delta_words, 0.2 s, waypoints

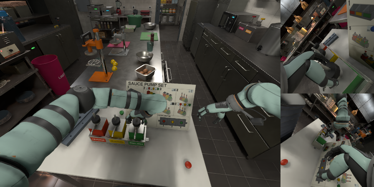R 300 432 301, 0 100 0, -94 0 35, 44, tips 12 11 105, 18 67 106, 3 67 106. L -22 526 358, 0 100 0, 98 0 -20, 52, tips 12 -7 105, 20 -72 105, 5 -71 106. Base. Head 6 41. Camera 720, 0 67 74, 100 0 0

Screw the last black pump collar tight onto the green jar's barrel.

R right 0 open 1t500500500i500500500m500500500 L right 1 up 1 ccw 25 open 3t500501500i500498500m500498500 B500500500 E500500
